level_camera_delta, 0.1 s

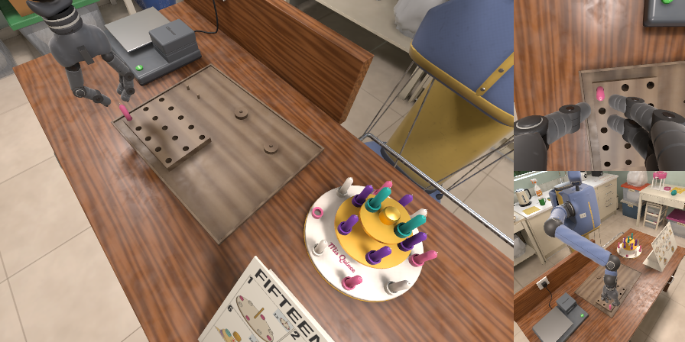R -370 467 498, 1 100 0, 82 -1 57, 23, tips 0 -23 177, 15 22 178, -15 22 178. Camera 594, 0 86 50, 100 0 0

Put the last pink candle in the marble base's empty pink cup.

R500508500500500501499t500499500i500500500m500500500
